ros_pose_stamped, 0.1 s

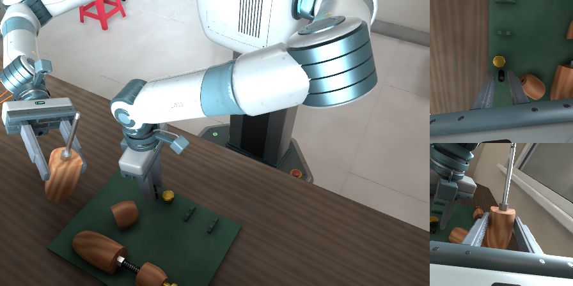R 685 -38 188, 41 89 -19, 87 -32 38, 57. L 559 54 45, 0 0 -100, 96 28 0, 30. Base. Camera 893 441 748, -56 -37 -74, -56 83 1
right_pose: {position: {x: 0.6855, y: -0.0376, z: 0.1876}, orientation: {x: -0.555, y: -0.535, z: -0.593, w: 0.232}}
right_gripper: {position: 0.0568}
left_pose: {position: {x: 0.5591, y: 0.0544, z: 0.0448}, orientation: {x: -0.599, y: -0.801, z: 0.002, w: 0.000}}
left_gripper: {position: 0.0301}
base: {forward: 0.0000, left: 0.0000, turn_left: 0.000}

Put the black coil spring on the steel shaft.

right_pose: {position: {x: 0.6854, y: -0.0375, z: 0.1879}, orientation: {x: -0.555, y: -0.535, z: -0.593, w: 0.232}}
right_gripper: {position: 0.0469}
left_pose: {position: {x: 0.5589, y: 0.0542, z: 0.0452}, orientation: {x: -0.599, y: -0.801, z: 0.002, w: 0.000}}
left_gripper: {position: 0.0091}
